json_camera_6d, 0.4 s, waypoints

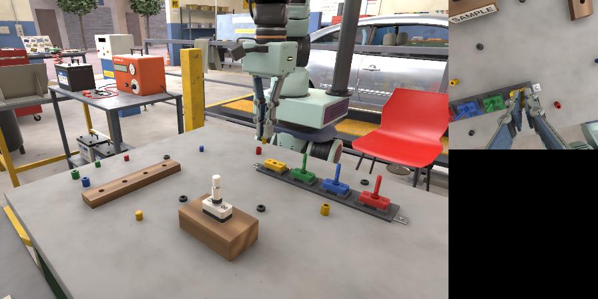R 91 -48 629, 0 92 39, -73 -27 63, 6. Base. Camera 1201, -1 -92 -39
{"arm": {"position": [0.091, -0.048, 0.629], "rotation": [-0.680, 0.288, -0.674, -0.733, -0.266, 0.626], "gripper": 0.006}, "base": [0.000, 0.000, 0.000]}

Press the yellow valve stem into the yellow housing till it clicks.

{"arm": {"position": [0.120, -0.015, 0.650], "rotation": [-0.686, 0.293, -0.666, -0.728, -0.266, 0.632], "gripper": 0.000}, "base": [0.000, 0.000, 0.000]}
